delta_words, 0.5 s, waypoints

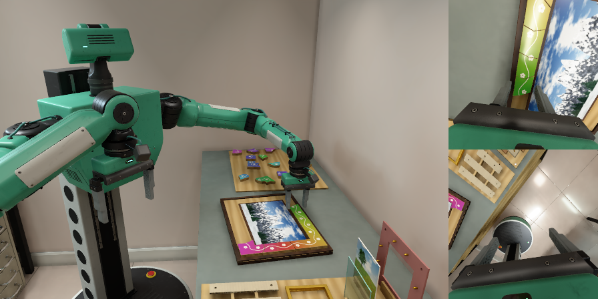R -214 346 604, -1 100 -1, -60 -1 -80, 110. L 254 593 1019, 0 100 0, -99 0 -15, 51. Base. Camera 638, -1 35 94, 100 1 0

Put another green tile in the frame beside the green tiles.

R right 0 tipaway 0 L left 10 up 29 away 92 tipaway 0 B500500500
